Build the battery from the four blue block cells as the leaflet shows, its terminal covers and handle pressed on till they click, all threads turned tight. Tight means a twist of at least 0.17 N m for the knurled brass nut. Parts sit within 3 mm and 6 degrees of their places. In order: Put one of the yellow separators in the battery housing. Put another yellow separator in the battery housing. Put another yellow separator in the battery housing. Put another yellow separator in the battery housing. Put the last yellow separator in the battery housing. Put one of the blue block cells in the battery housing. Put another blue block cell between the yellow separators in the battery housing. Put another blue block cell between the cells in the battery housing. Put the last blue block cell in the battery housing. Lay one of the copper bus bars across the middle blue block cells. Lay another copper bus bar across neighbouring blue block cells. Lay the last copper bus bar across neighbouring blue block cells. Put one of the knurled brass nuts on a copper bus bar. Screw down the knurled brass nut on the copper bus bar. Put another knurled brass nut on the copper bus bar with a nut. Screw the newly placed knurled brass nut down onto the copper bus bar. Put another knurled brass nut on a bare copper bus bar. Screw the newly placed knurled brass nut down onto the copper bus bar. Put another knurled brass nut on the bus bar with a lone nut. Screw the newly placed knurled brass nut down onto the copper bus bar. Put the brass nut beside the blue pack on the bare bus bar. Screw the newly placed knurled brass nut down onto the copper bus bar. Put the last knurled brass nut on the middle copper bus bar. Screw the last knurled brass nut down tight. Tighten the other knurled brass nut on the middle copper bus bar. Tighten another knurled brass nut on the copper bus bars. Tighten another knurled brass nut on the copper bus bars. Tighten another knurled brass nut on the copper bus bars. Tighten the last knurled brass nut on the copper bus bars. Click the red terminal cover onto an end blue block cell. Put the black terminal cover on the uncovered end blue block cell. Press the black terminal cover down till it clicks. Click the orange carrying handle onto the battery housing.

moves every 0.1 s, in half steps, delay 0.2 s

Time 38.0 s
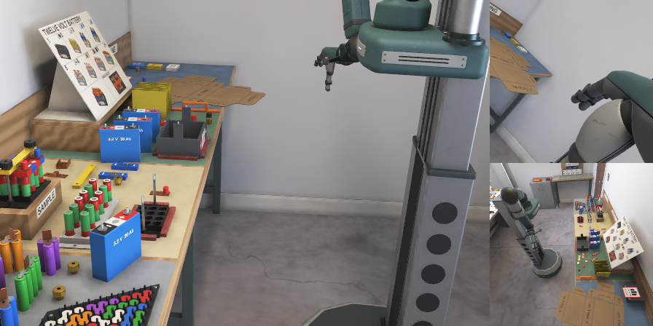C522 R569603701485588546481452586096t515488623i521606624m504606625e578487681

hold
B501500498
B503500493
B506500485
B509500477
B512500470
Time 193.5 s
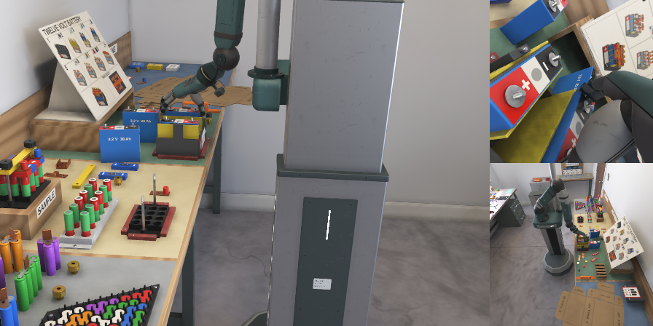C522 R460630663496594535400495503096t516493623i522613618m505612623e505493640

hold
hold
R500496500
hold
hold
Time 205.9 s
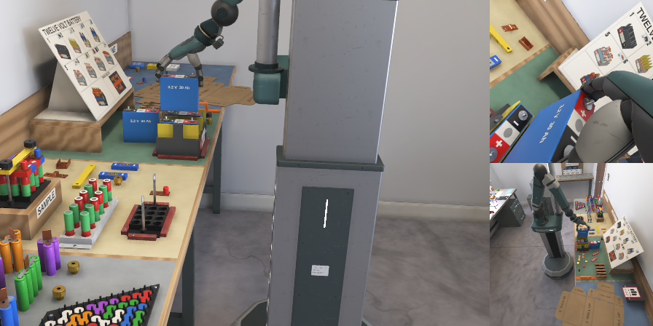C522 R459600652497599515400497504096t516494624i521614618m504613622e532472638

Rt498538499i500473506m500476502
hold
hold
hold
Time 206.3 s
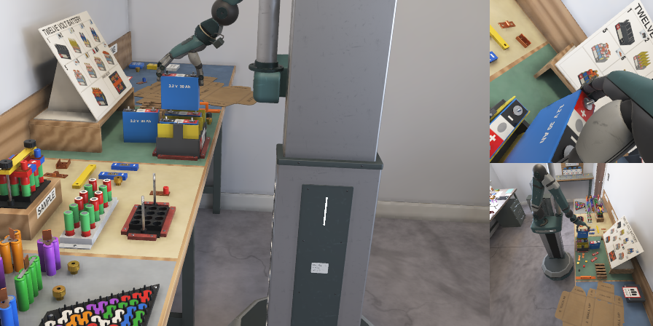C522 R459600654497599515400497504096t516494624i521614618m504613622e532472640

hold
R503508494
R505522491497500500500
R505526491
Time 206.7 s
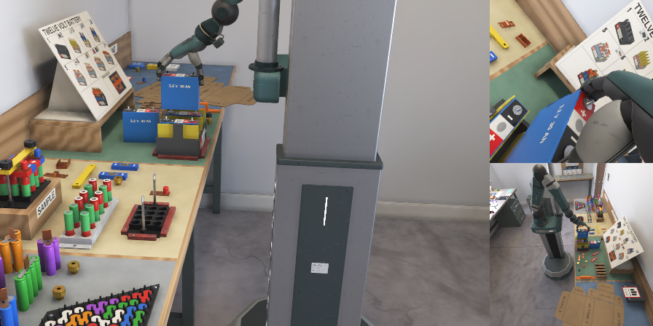C522 R459600654497599514400497504096t515494624i522614618m504613622e532472640

R503520494
R501508499500500500500
hold
hold
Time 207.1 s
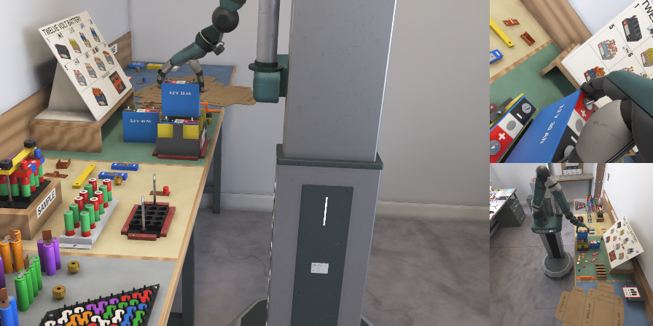C522 R459606653498599513400497504096t515494624i522614618m504613622e527474640

R503496500
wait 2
R501498499500502500500
R501502499t498537500
R500506500
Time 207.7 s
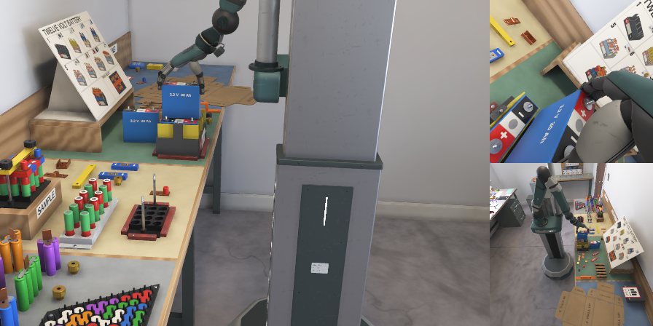C522 R459606653498599513400497504096t515494624i522614618m504613622e526475641

R500508500500500500500
R500506500
R501502499
hold
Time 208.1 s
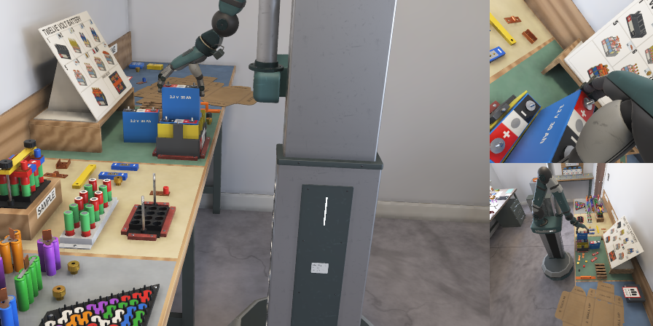C522 R459608653498599513400498505096t515494623i522614618m504613622e524476641

hold
hold
R501510501
R501526501501500501500
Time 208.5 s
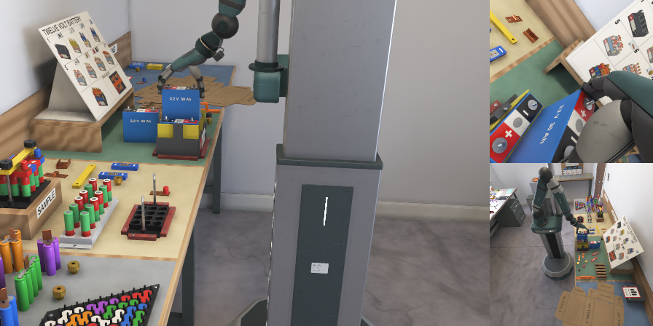C522 R460609653498599513400498505096t515493623i522614618m504613622e523476641

R500532500
R501528499500500503500t499537500m500475503
R501526499
R503528500
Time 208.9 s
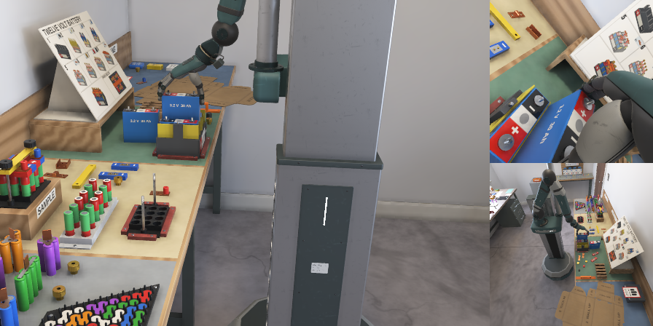C522 R459615653498599513400497505096t515493623i522614618m504613622e518479642

R500538500
R500546500
R501544499
R503536500
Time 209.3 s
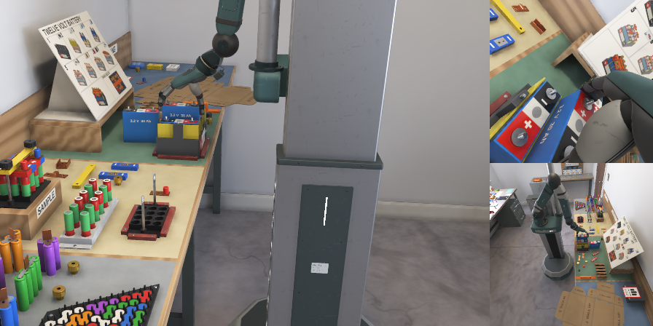C522 R459624653497599513400496505096t515493623i522614618m505613623e510485644

R503524500
R503514500t500536500i499473506
R501504499
hold
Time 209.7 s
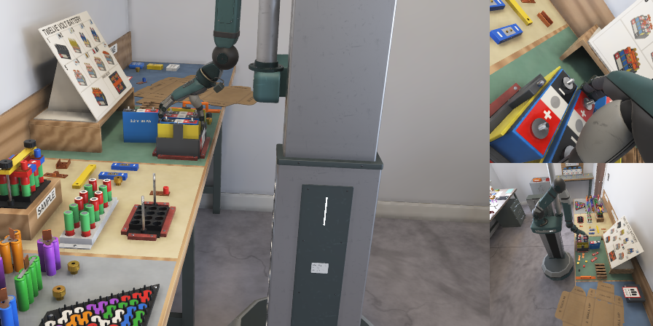C522 R460631653497599513400496505096t515494623i522614618m505613623e502492646

hold
R500496500
hold
hold
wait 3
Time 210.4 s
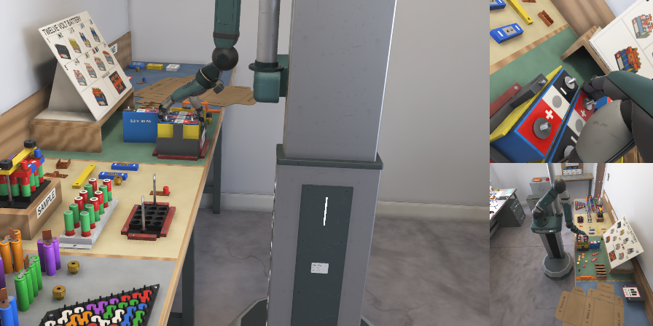C522 R459632653497599513400496505096t515493623i522614618m505613623e502493646

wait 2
Rt500534500i499474506
R500500500t500516502i499488504m500488502
Rt500499500i500501500m500501500
Rt500498500i500502499m500502499
Rt500496500i500503497m500504497
Rt500490497i500510491m500510491
Rt504482490i500513490
Rt499484489m500502498
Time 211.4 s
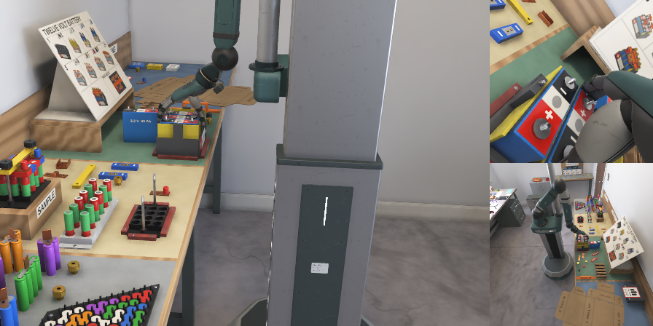C522 R459632653497599513400496505096t516488623i522617616m505616621e501493646

Rt498494495i500501500m500496503
Rt498502500i499495505
Ri499492508
Rt500503502i500491508
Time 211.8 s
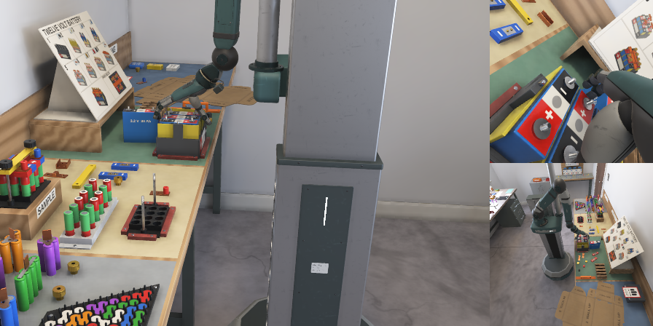C522 R459632653497599513400496505096t516471613i522629607m505622616e501493646

hold
hold
R503480500i500492505m500493504
R500460503t500507504i500498501m500487507
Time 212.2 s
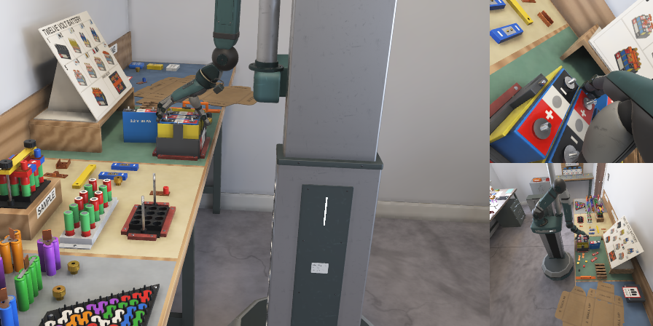C522 R459632653497599513400496505096t515476616i521619616m505619618e501493646

R491440513497506500500t500508505m500487506
R477432531494514503500t500509505m500501499
R454450561489528506500t500507503
R437478589483540509500t500510504
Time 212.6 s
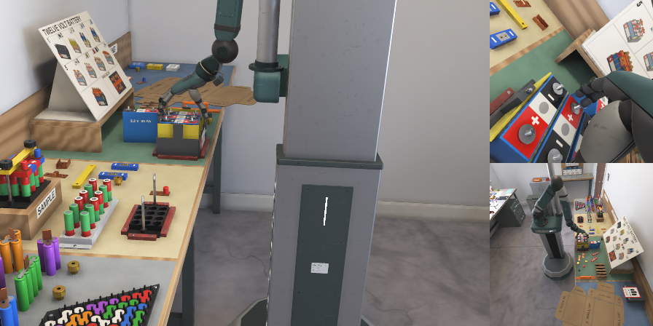C522 R459624654497599512400496506096t515481619i521616618m505608624e508487645

R432494606481546512500t500510503
R437498611482546513500t500509502
R445500615482546513500t500507501
R452500619484544515500t500503500
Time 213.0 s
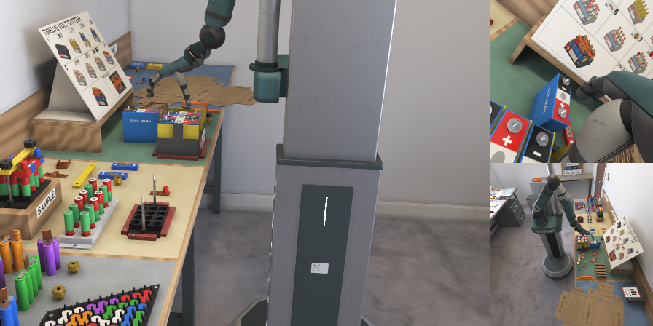C522 R448618666494600504404493528096t515490623i521617618m505615621e511486651

R456500623484542515500t500498500
R463500624485542516500
R471502626485542516500t500499500
R476502628486540517500t500502500
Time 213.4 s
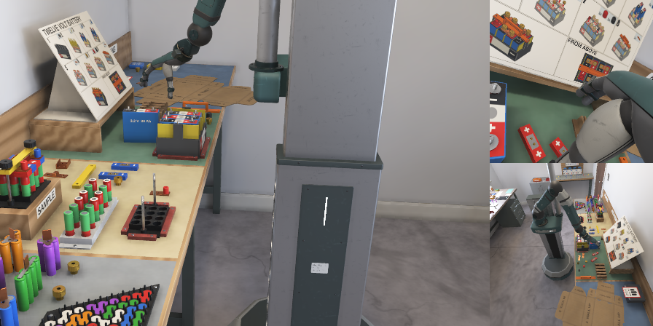C522 R435617692483598493422491561096t515497625i521617618m505615621e507492661

R481502629488538516500
R488502628488538516500t500501499
R495500629486538517500t500500499
R499502630488538519500t500498500
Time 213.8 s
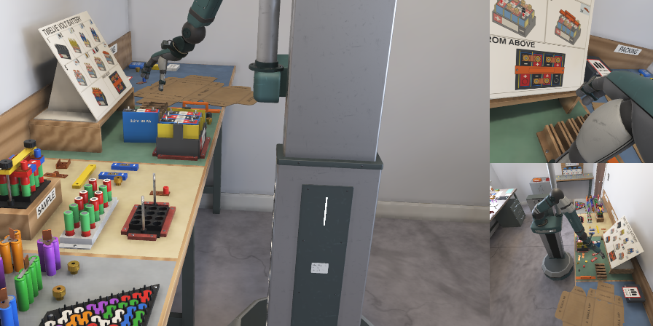C522 R428617718470595489443491582096t515497625i521617618m505615621e506500672

R505502630489536517500t500498500
R509502628489534517500t500491497i500497501m500498500
R513502621492532517500t500497499i500494503m500496501
R517502611493530516500t500501500i500490506m500489504
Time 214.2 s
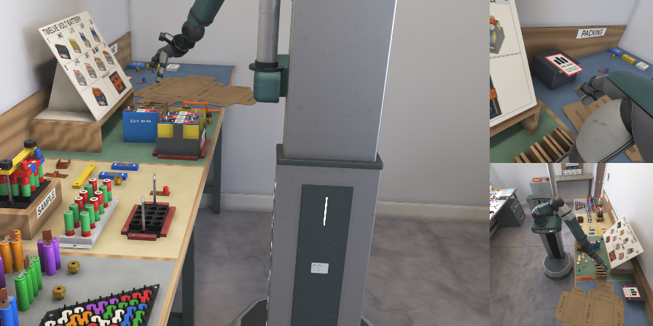C522 R426617744456589490468495595096t515496625i521617618m505615621e507509683

R516502591493524513500i500491506m500490505
R515502572496518510500i500489505m499491503
R514502549499512507500i500487502m499490501
R510500534497508506500i500488501m500488500
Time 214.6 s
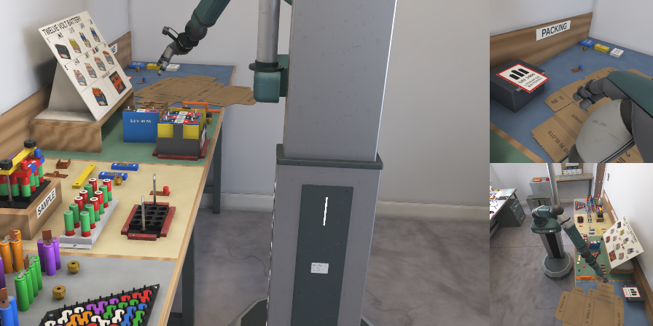C522 R428617767445583495489499599096t515494624i521609623m505606624e509519691

R508500518t500501500i500491499m500488500
Rt500489497i500490499m500488500
R501500501501500501500t500507501i500499500m500499500
Rt500517502i500496501m500499500
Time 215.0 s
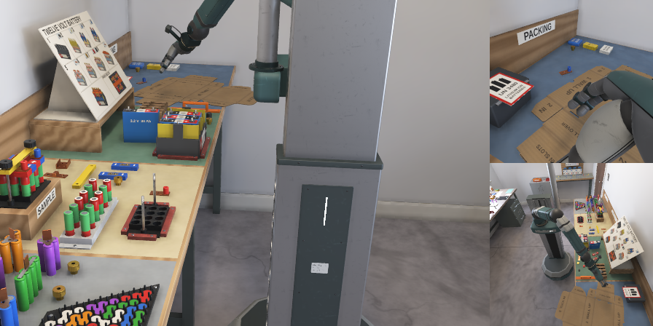C522 R430617774442581497495500600083t515496624i521594626m504594625e510522694

Rt500505501i500496500m500497500
Rt500506500i500496500m500496500
Rt500500499i500502499m500499500 B496500500
Rt500506500i500498500m500498500 B488500500
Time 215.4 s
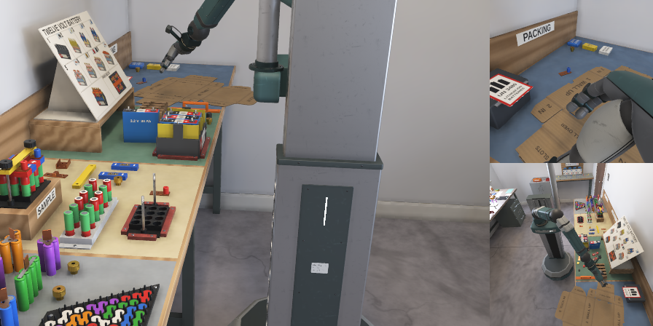C522 R430617775441581498496500600068t515504625i521586626m504587625e510522694

Rt500501500i500499500m500499500 B477500500
Rt500504500i500498500 B467500500
Rt500502500i500498500m500499500 B459500500
Rt500509500i500494500m500497500 B451500500
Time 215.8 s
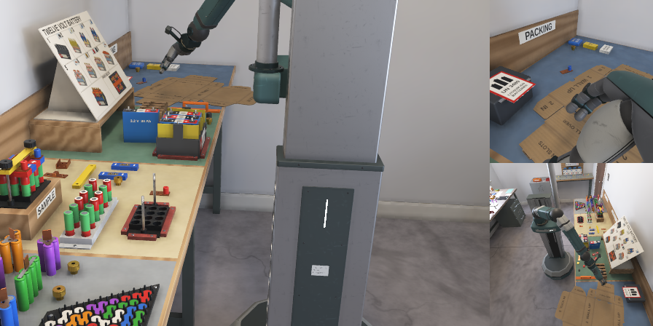C522 R430618770441581498496500600063t515506625i521585625m504584625e509522690

Rt500501500i500499500m500499500 B444500500
Ri500502500m500501500 B438500499
Rt500498500 B434500499
B431500499
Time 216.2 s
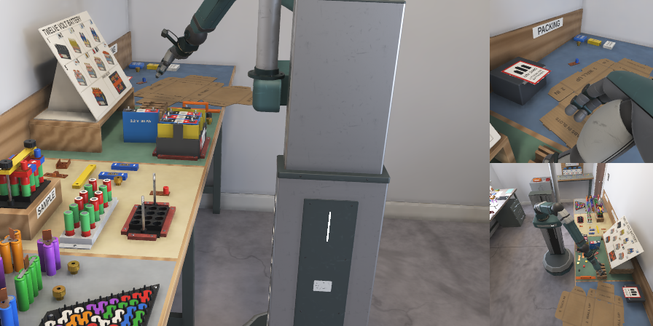C522 R428618750441581498496500600055t515511625i521581625m504582625e508522670

B429500500
B429500500
B429500500
B433500500
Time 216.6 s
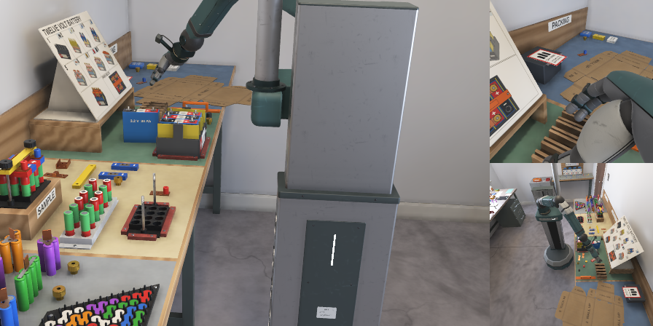C522 R427617722441581498496500600060t515509625i521584625m504584625e507522641

B436500500
B442500500
B449500499
B456500499
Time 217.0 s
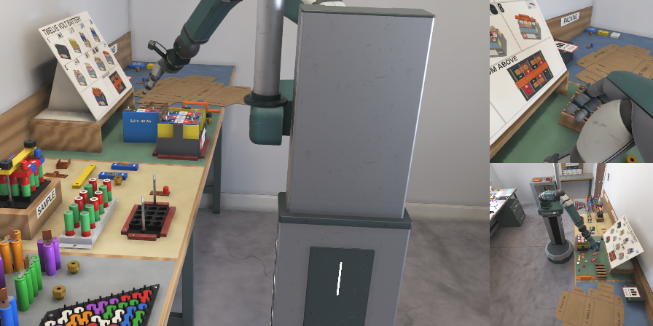C522 R426617696441581498496500600060t515509625i521584625m504584625e506522613

B464500500
B473500500
B484500500
hold
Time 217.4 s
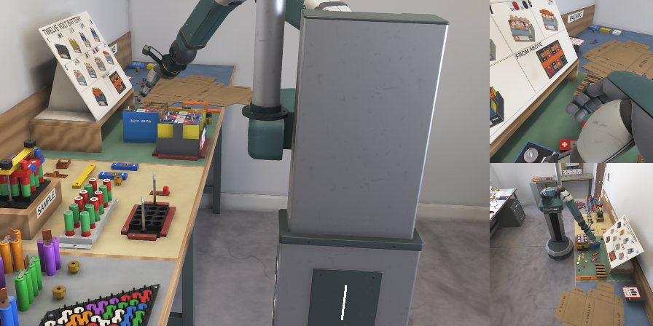C522 R425617674441581498496500600060t515509625i521584625m504584625e505522594

hold
hold
hold
hold
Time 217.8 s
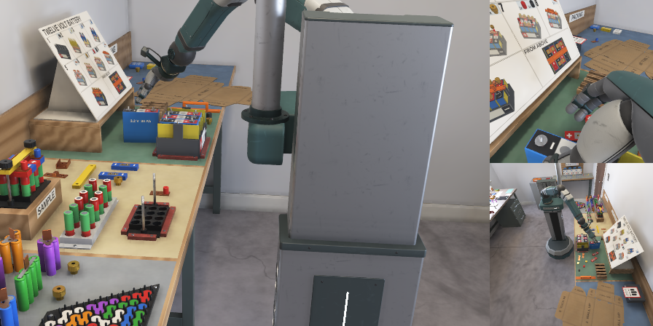C522 R425617670441581498496500600060t515509625i521584625m504584625e504522590

R499522501
R496542502
R497536500
hold
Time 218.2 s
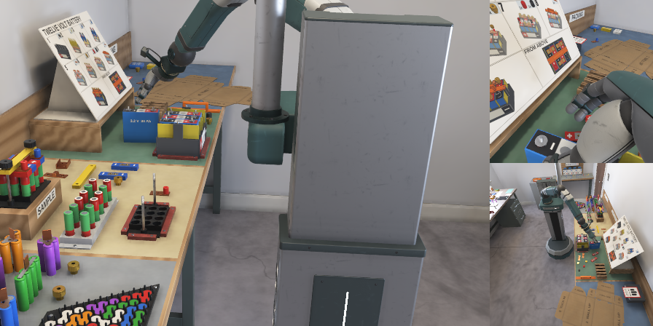C522 R425619670441581498496500600060t515509625i521584625m504584625e504524590

hold
hold
R500512500
R500524500
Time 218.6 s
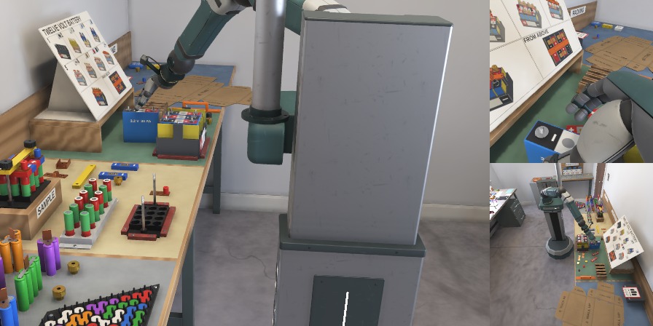C522 R424623670441581498496500600060t515509625i521584625m504584625e503527591

R500532500
R501532499
R500528500
R500524500
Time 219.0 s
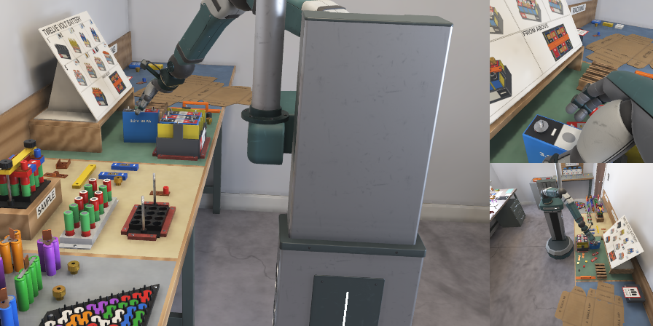C522 R424627670441581498496500600060t515509625i521584625m504584625e503530591

R501514501
R503506500
hold
hold
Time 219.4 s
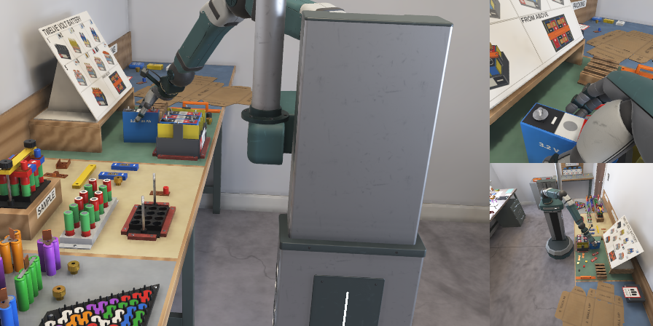C522 R424632670441581498496500600060t515509625i521584625m504584625e502534592

Rt500504500i500495500m500495500
hold
Ri500495500m500495500
Rt500504500i500495500m500495500
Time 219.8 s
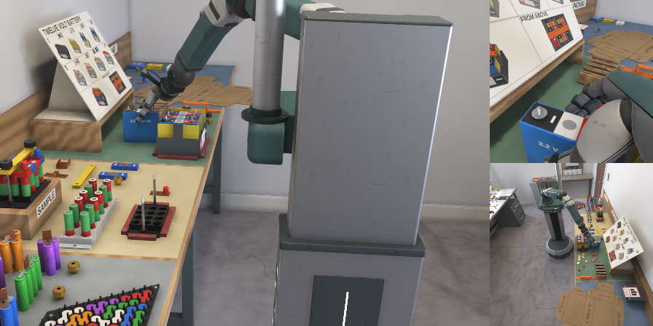C522 R424632670441581498496500600055t515511625i521581625m504582625e502534592

Rt500504500i500495500m500495500
Rt500504500i500495500m500495500
Rt500504500i500495500m500495500
Rt500505500i500495500m500495500
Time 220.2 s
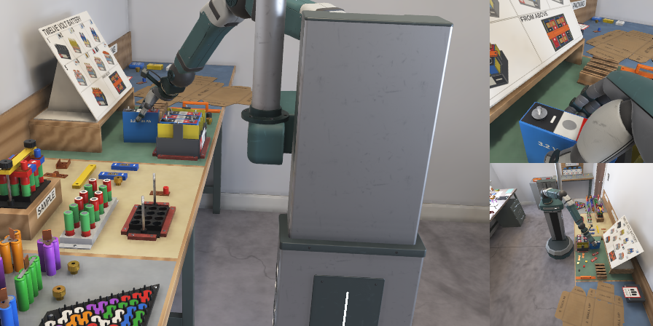C522 R424632670441581498496500600045t515516625i521575625m504575625e502534592

Rt500505500i500495500m500495500
Rt500505500i500500499m500500499
Rt500506500i500501500m500501500
Rt500506500
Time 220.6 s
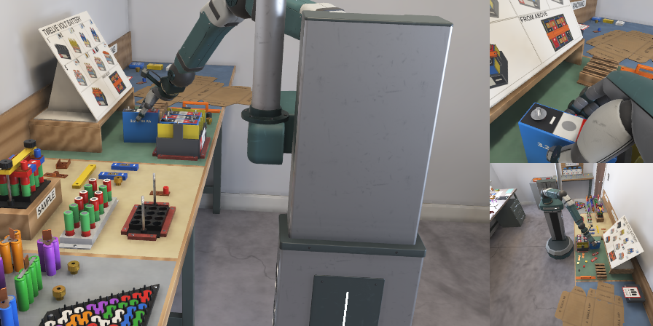C522 R424632671441581498496500600035t515521625i521570626m504570626e502534592

Rt500502499
Rt500506498i500495499m500497499
Rt501512497i500491498m500495498
Rt501516496i500490498m500494498
hold
Rt501516496
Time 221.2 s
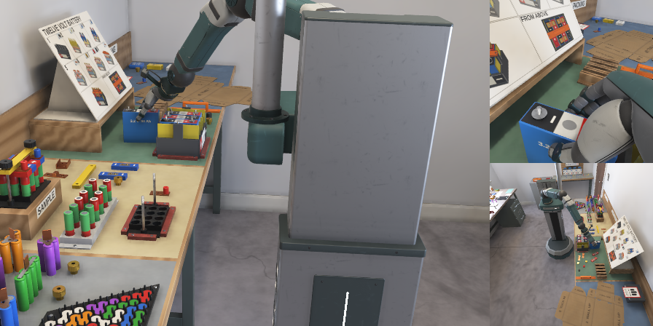C522 R424632670441581498496500600031t515525624i521571625m504571625e502534592

Ri499491498
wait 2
R499498507501496493500
R499496513501490484500
R499496518502486480500
R498498523503482476500
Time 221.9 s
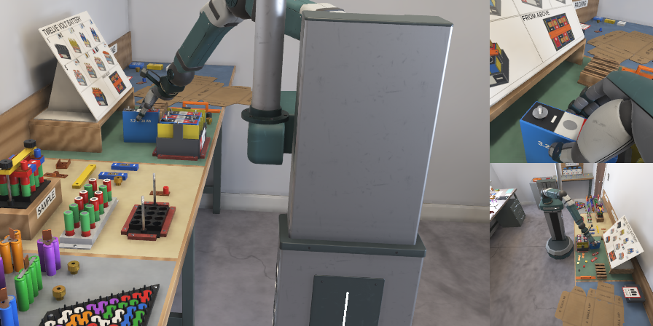C522 R424632671443582497495500600031t516525624i521571625m504571625e502534592

R498498526505478474500
R498500526506476473500
R499500524506474473500t496516496
R501500523508474474500
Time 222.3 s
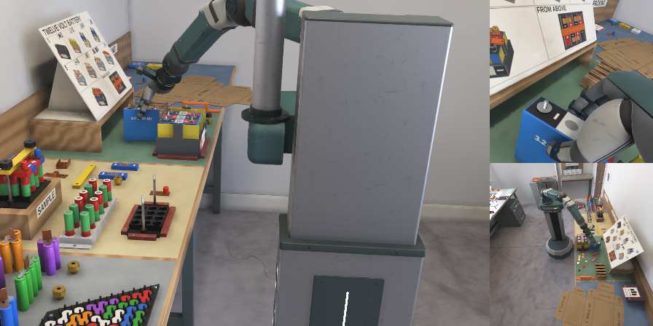C522 R424632675460591492480500598031t519525624i520571625m504569625e502539593

R501502520509476478500t493516496i501489498m500498500
R501502517508478483500
hold
R502502504503494497500t491515496i500488497
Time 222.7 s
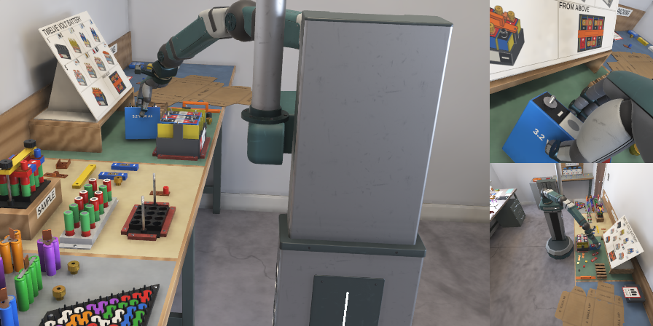C522 R425632679478597491463500593031t520525624i520573626m504569625e502548595

hold
hold
R501500501500500500500
hold
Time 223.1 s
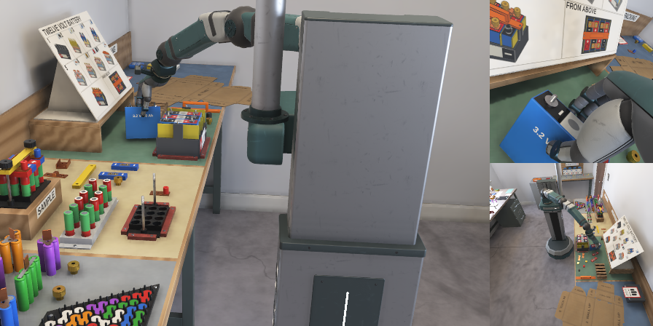C522 R425632680481598491460500592032t519525624i521573626m504570625e502552595

hold
hold
Rt494512497i500489498m501497499
Rt497505499i500495499m500499499
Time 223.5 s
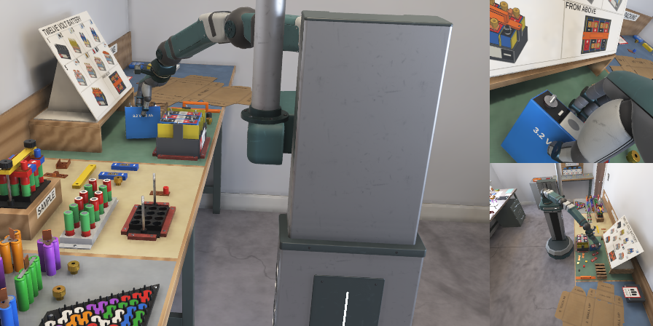C522 R424632680481598491460501592032t517525624i521573626m504570625e502552595

Rt500499500i500501500m500501500
Rt500497500i500503500m500503500
Rt500496500i500504500m500505500
Rt499486500i500512500m500512500
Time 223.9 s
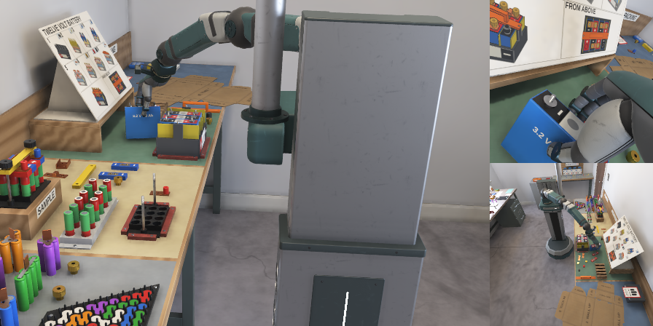C522 R425632680481598491460501592035t517523624i521575626m504571625e502552595

Ri500508500m500510500
Rt499492500i500504500
Rt499498500
hold
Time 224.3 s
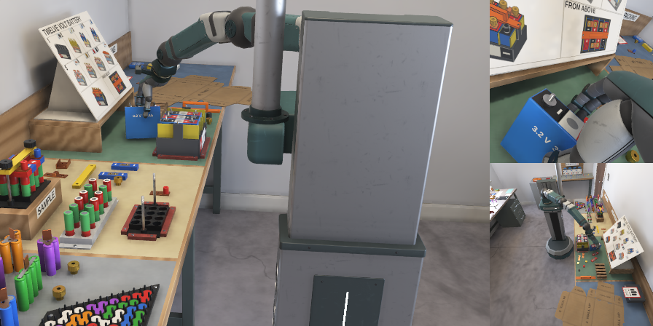C522 R425632680481598491460500592057t516511625i521585626m504582625e502552595

Rt499500500
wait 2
Rt500505500i500496500m500495500
hold
Rm500495500
Rt500504500i500495500m500495500
Rt500504500m500495500
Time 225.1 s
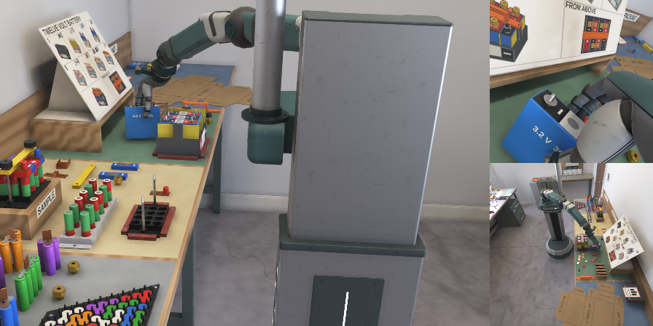C522 R425632680481598491460500592052t515514625i521581626m504580625e502552595

Rt500504500i500494500m500495500
Rt500504500i500493500m500495500
Rt499504500i500493500m500495500
Rt499504500i500499499m500495500
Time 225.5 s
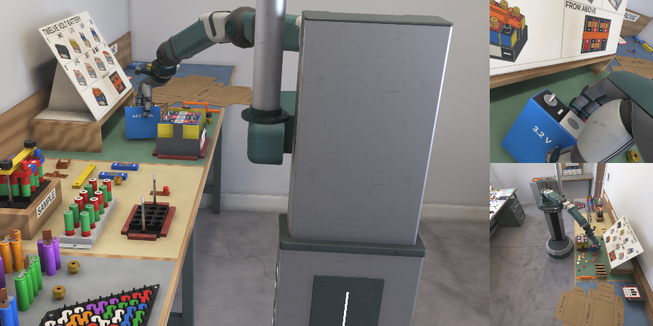C522 R425632680481598491460500592042t516518625i521576626m504574625e502552595

Rt499500500m500495500
Rm500495500
Rt500504499i500498500m500499500
Rt501517497i500491499m500498499
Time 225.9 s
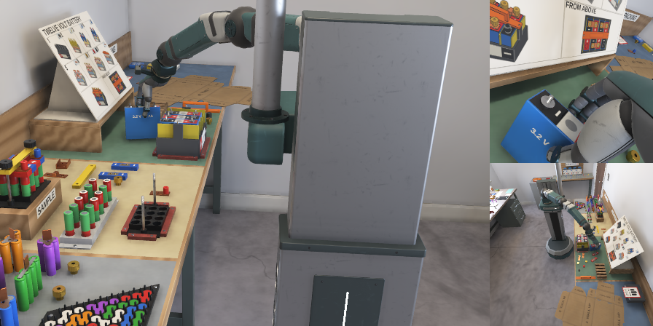C522 R425632680481598491460501592036t515520625i521573625m504568625e502552595

Rt502528493i500484497m500495498
Rt502530491i500482495m500491496
Rt502528491m500490496
Rt502529491i499481495m500488496
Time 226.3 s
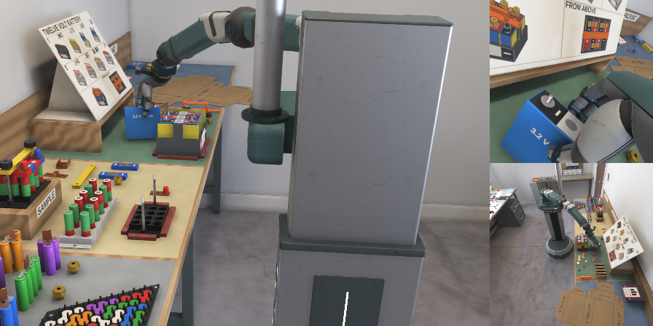C522 R425632680481598491460501592032t516522624i521571625m504568626e502552595

hold
Rm501489496
R500496500
R500492500504498501500
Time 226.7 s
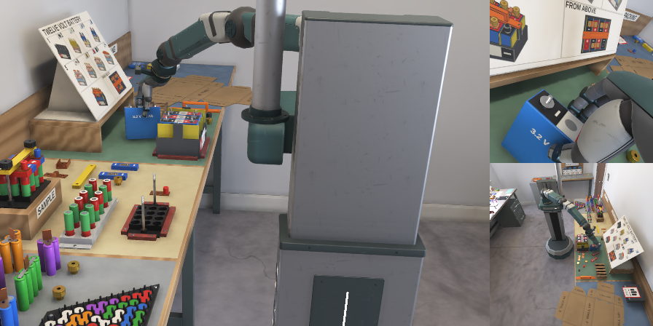C522 R425632680481598491460501592031t515523625i521570625m504567625e502552595

R499488501509496503500
R496486502510494504500
R494486500513494504500
R494488497513494504500
